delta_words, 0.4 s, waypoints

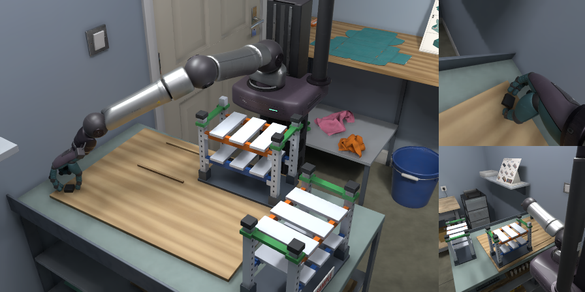R -498 941 1210, 0 100 -7, -100 0 1, 39, tips 15 19 125, 24 74 125, 7 74 126, -10 40 66, -21 39 60. Base. Camera 969, -1 55 83, 100 2 0

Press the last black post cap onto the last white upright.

R down 2 tipnear 1 close 13t500508500i500493500m499492499r500500500l500500500 B500500500
